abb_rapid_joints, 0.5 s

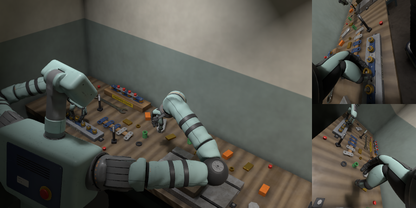R joints 66 76 -25 123 121 -88 33, 472 -185 126, 0 0 -100, 58 81 0, 26, tips 13 20 104, 17 59 105, 4 58 105. L joints 51 73 -20 127 120 -98 28, 438 216 50, -8 15 -99, -48 86 17, 13, tips 12 -26 105, 18 -52 106, 3 -52 105. Torso joints 147. Base. Camera -497 -643 942, 75 37 -55, 46 -89 4
T_ROB_R: MoveAbsJ [66.1,76.5,-25.2,122.8,120.7,-88.3,32.8], vmax, fine, tool0;
T_ROB_R: g_MoveTo 25.9;
T_ROB_R: Set_thumb [12.5,19.9,104.4];
T_ROB_R: Set_index [17.3,58.8,105.2];
T_ROB_R: Set_middle [3.7,58.1,104.9];
T_ROB_L: MoveAbsJ [51.4,73.2,-19.9,126.6,120.1,-97.6,27.9], vmax, fine, tool0;
T_ROB_L: g_MoveTo 13.4;
T_ROB_L: Set_thumb [12.0,-25.6,104.6];
T_ROB_L: Set_index [17.7,-51.6,105.7];
T_ROB_L: Set_middle [2.9,-51.6,105.0];
Set_torso [146.7];
Set_base [0.0,0.0,0.0];

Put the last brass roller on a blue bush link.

T_ROB_R: g_MoveTo 25.8;
T_ROB_R: Set_thumb [12.4,20.1,104.4];
T_ROB_L: MoveAbsJ [48.3,73.2,-17.2,127.0,119.3,-95.4,25.7], vmax, fine, tool0;
T_ROB_L: g_MoveTo 0.1;
T_ROB_L: Set_thumb [14.0,-37.5,101.5];
T_ROB_L: Set_index [17.1,-42.6,103.5];
T_ROB_L: Set_middle [4.0,-49.3,104.3];
Set_base [-0.1,0.0,0.0];
